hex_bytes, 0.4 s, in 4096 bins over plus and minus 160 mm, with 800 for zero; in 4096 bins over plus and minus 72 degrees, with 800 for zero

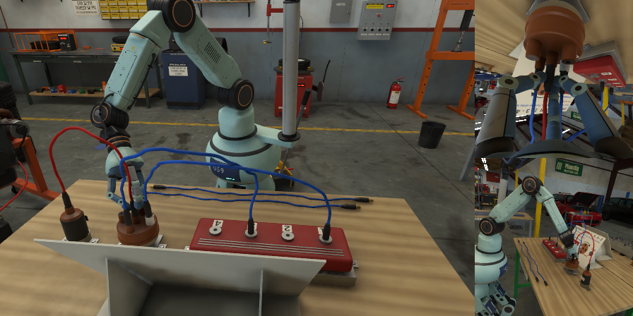R -256 417 590, 37 69 -62, 93 -25 28, 6, tips 0 -21 145, 3 3 148, -6 3 149. Base. Camera 555, 0 44 90, 100 1 0

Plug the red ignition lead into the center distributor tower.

7EB8097ED7FB7FE805EFA8005FE8D19DB9109D16319139D1800800800
